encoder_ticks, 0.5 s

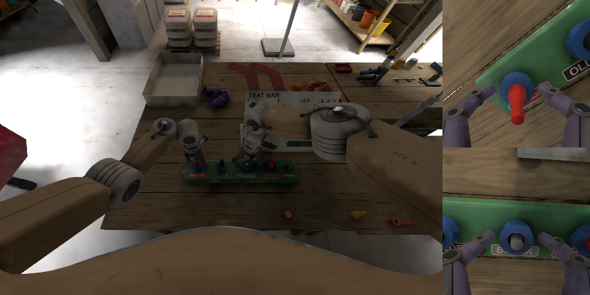R joints 69 -5 -112 43 -61 -1 -129, 418 -112 77, 0 0 -100, 1 -100 0, 60, tips 0 -38 146, 0 38 146. L joints 38 -6 -24 46 -55 -78 132, 418 109 78, 0 0 -100, -57 -82 0, 60, tips 0 38 146, 0 -38 146. Torso joints 702. Base. Head 0 57. Camera 86 0 738, 54 0 -84, 0 -100 0
2831,1995,772,2537,1354,2039,579,60,0,-38,146,0,38,146,2475,1985,1776,2574,1420,1164,3553,60,0,38,146,0,-38,146,702,0,0,2048,2049,2696

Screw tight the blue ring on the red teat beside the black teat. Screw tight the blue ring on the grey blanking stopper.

2865,1986,673,2577,1404,2103,333,61,0,-39,146,0,39,146,2427,1970,1827,2633,1533,1106,3741,60,0,38,146,0,-38,146,701,0,0,2048,2048,2696
